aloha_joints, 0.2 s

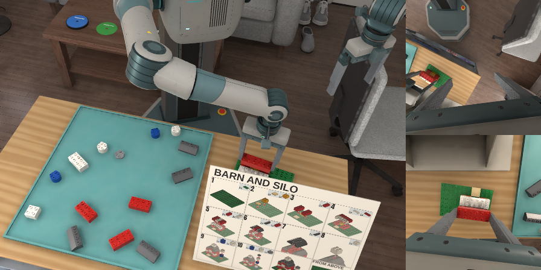R joints 100 7 -109 84 -78 73 110, 619 47 76, 0 0 -100, -59 -81 0, 95. L joints 114 55 -93 106 108 -102 62, 549 330 288, 0 0 -100, -15 99 0, 128. Torso joints 615. Base. Camera 1213 -349 1064, -58 20 -79, 26 96 6
[1.992, 0.955, -1.629, 1.853, 1.881, -1.776, 1.074, 1.00, 1.748, 0.114, -1.903, 1.470, -1.364, 1.283, 1.925, 0.74, 0.615, 0.000, 0.000, 0.000]

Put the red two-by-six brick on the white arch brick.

[1.992, 0.955, -1.629, 1.854, 1.881, -1.776, 1.074, 1.00, 1.746, 0.111, -1.905, 1.471, -1.366, 1.280, 1.929, 0.66, 0.616, 0.000, 0.000, 0.000]
